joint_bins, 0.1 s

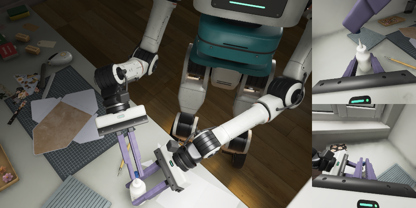R joints 30 10 2 97 -140 81 -30, 636 -176 182, 65 49 -59, 60 -80 0, 11. L joints 45 -10 -49 48 -140 30 -16, 643 -188 52, 55 -65 -53, -77 -64 0, 44. Torso joints 340. Camera 929 -34 873, -60 -18 -78, -29 96 0

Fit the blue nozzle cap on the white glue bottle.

126 128 128 127 128 125 126 0 128 128 128 128 128 128 128 82 128
